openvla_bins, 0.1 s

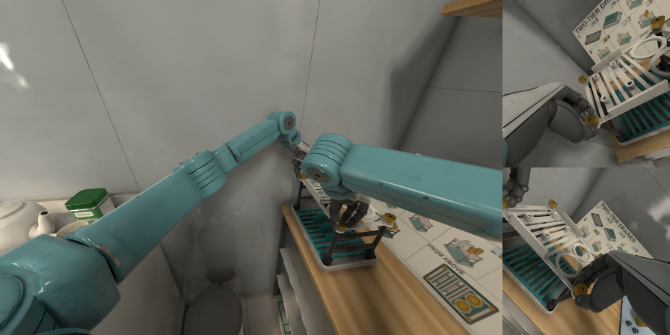R 226 135 417, 1 87 49, 96 -14 23, 19, tips 11 26 124, 25 60 125, 7 62 126. L 191 24 616, 0 87 49, -93 18 -32, 19, tips 14 -28 125, 24 -63 126, 5 -61 125. Base. Head 34 29. Camera 508, 0 -87 -49

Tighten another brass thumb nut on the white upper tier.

128 128 128 128 128 128 58 128 127 128 128 130 128 128 130 128 128 128 128 128 128 128 56 128 130 127 128 127 128 128 127 128 128 128 128 128 128
